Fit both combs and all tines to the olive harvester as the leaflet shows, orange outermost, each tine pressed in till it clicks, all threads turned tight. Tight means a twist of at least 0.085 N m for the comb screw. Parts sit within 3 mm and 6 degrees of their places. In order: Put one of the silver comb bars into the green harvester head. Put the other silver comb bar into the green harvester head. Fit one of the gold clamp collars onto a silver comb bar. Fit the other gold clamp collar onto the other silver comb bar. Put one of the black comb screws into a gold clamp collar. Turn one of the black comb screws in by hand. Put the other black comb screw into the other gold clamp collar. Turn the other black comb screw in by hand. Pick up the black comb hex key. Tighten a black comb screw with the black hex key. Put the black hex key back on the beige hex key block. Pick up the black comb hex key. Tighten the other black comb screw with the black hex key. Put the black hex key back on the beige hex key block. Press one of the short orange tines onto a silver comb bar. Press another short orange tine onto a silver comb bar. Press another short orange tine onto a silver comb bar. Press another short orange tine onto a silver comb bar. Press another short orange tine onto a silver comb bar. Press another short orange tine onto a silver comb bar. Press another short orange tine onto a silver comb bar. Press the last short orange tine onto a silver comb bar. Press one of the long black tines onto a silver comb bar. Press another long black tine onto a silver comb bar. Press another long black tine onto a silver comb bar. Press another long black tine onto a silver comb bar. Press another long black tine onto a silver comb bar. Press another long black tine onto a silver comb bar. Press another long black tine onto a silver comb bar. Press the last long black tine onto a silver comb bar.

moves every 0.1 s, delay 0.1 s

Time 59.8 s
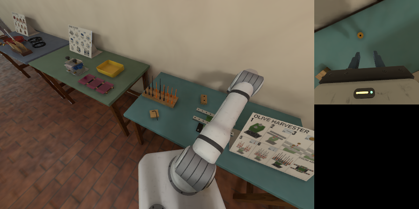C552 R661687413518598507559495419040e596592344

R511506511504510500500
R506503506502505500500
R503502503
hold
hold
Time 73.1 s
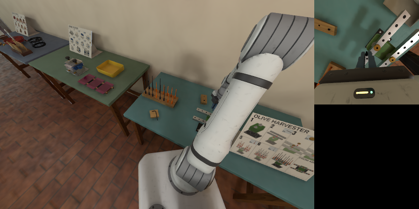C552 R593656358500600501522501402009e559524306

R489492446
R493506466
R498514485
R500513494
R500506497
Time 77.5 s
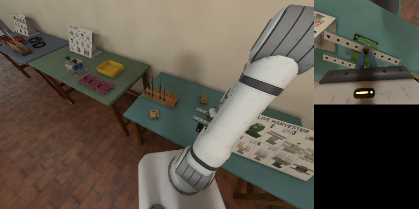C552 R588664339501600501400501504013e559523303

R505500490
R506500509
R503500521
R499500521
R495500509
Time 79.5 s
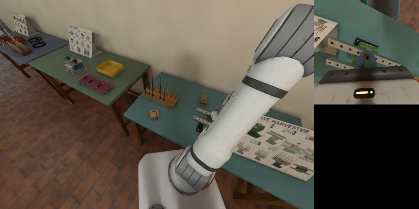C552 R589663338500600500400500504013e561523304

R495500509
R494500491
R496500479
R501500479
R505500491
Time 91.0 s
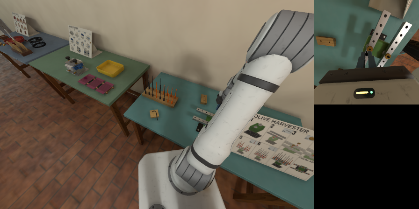C552 R599655357500600501496501400008e563526309

hold
hold
R500500500
hold
hold
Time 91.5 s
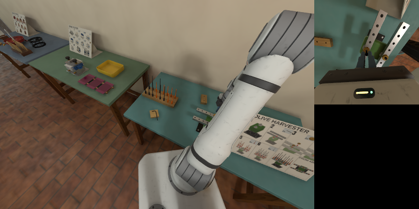C552 R599657355500600500496500400008e563526309

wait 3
R499506500
R498511500
R498513500
R499510500
R499509500
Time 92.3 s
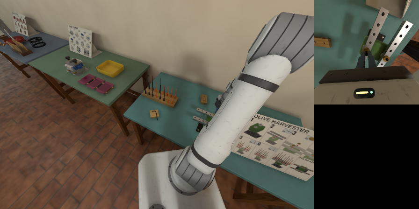C552 R598661355500600500496500400008e564528311

R499509500500503500500
R500506500500520500500
R500503500500539500500
R500503500500551500500
R500503500501553500500
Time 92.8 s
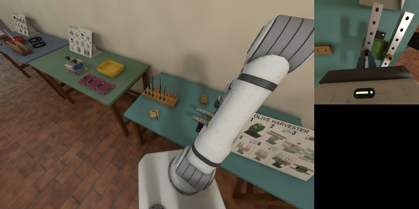C552 R598663356500600500463500407008e565529313

R500503500501553500500
R500503500501553500500
R500503500500554501500
R500503500500554501500
R500503500500554500500
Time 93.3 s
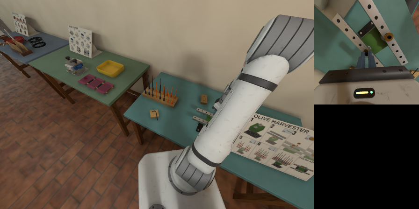C552 R598663356500600500404500473008e565529313

R500503500501550500500
R500503500501533500500
hold
hold
hold
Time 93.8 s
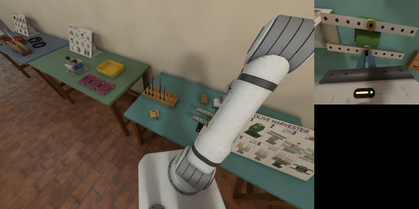C552 R598663356500600500404500529008e565529313

hold
R500502500499501500510
R500501500499501500503
R500501500500500500500
hold
R500500499
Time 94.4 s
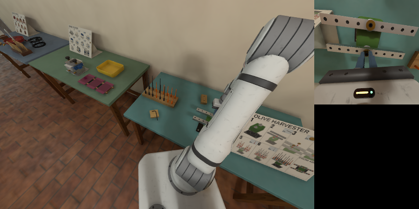C552 R598663356500600500404500529011e565529313

R500501500
R499502506
R498501509
R495500499
R493500486
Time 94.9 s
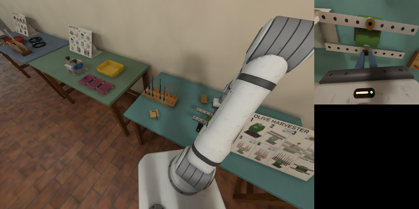C552 R598664357501600500404501529013e565529314

R496500482
R502500490
R508500507
R509500519
R504500520
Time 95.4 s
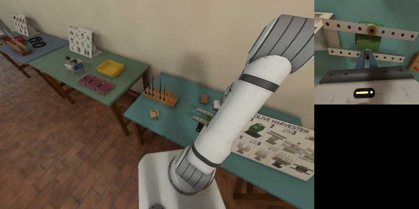C552 R599664355500600500404500529013e566529313

R497500510
R491500493
R491499481
R495500479
R502499489
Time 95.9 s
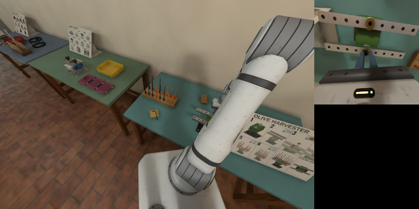C552 R597664354501600500404501529013e564528312

R508500507
R509500520
R504500521
R497500510
R491499492
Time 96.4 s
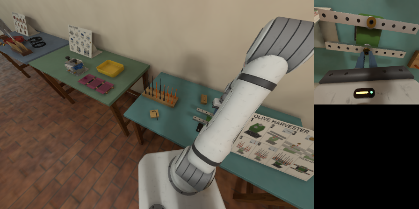C552 R599664358500600500404500529011e566530314

R491499480
R495500479
R502500490
R508500507
R509500519
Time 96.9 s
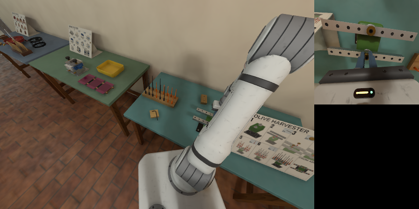C552 R598664353500600500404500529012e566529312

R504500520
R497500510
R491500492
R491499481
R495499479
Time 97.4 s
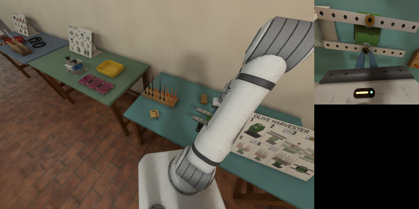C552 R598664356501600500404501529013e564529312

R503499490
R508500507
R509500519
R504500521
R497500510
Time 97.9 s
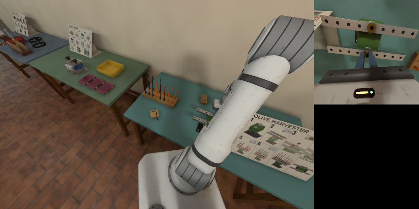C552 R599664357500600500404500529012e566530314

R491500492
R491500481
R495500480
R502499490
R508500507
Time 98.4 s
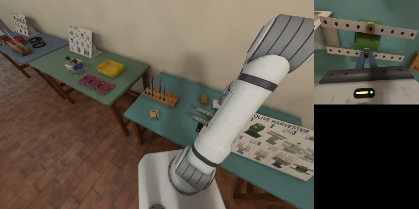C552 R597664353501600500404501529011e565528312

R509500519
R504500520
R497500510
R491500492
R491499480
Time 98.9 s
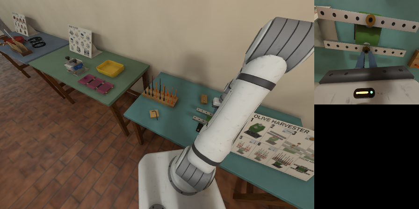C552 R598664358501600500404500529013e565529314

R495499479
R502499490
R508500507
R509500518
R505500514
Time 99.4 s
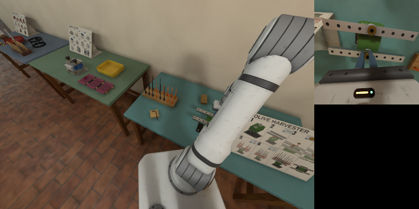C552 R599664355500600500404500529013e566529313

R499500502
R497500495
hold
hold
hold
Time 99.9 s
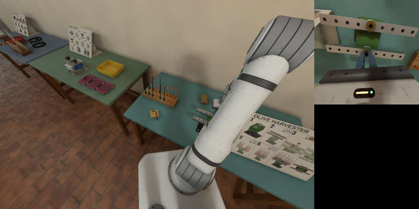C552 R598664355500600500404500529011e566529313

R499500506
R498500509
R496500500
R493500486
R496500482
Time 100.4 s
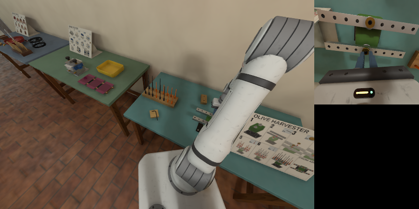C552 R598664356501600500404501529013e564529312

R502500489
R508500506
R508500519
R504500521
R497500511
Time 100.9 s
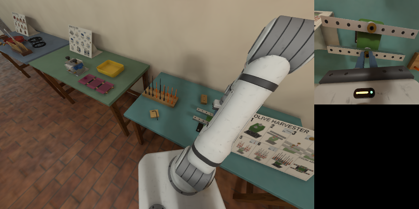C552 R599664357500600500404500529012e566530314

R492499493
R491499481
R495500479
R502499488
R507500506
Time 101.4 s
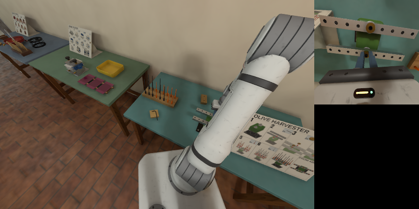C552 R598664353501600501404501529011e565528311

R508500519
R504500520
R498500511
R492500493
R491500481
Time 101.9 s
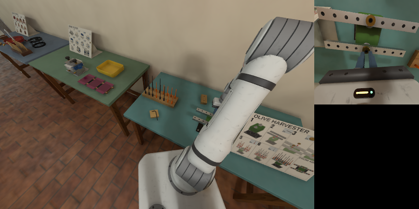C552 R598664358500600500404500529013e565529314

R495500480
R502500490
R507500506
R509500519
R504500520
